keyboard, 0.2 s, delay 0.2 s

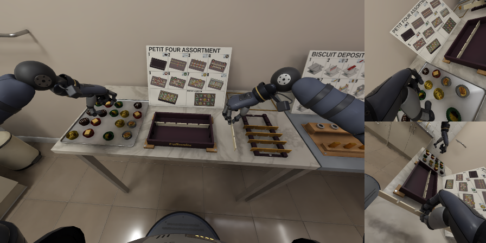R 208 401 366, -1 100 0, -98 -1 21, 0, tips 14 40 124, 23 52 126, 6 54 125, -10 41 56, -22 41 52. L -312 363 395, 0 100 0, -48 0 -88, 29, tips 16 -16 107, 16 -77 108, 6 -44 74, -10 -40 66, -21 -39 60. Base. Head 2 48. Camera 485, 0 74 67, 100 0 0

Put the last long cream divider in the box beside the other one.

R> a21 s2 e9 j1 L> x1
